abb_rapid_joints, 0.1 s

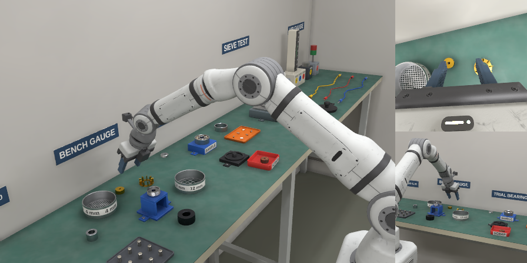R joints 3 49 71 -12 29 -160, 842 -70 90, 52 -13 -85, -25 -97 0, 56. Torso joints 428. Camera 70 818 675, 46 -80 -38, -87 -49 -3
MoveAbsJ [3.5,49.3,70.7,-12.1,28.7,-160.3], vmax, fine, tool0;
g_MoveTo 55.9;
Set_torso [428.3];

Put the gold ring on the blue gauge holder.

MoveAbsJ [1.7,53.3,65.5,-11.0,29.4,-161.3], vmax, fine, tool0;
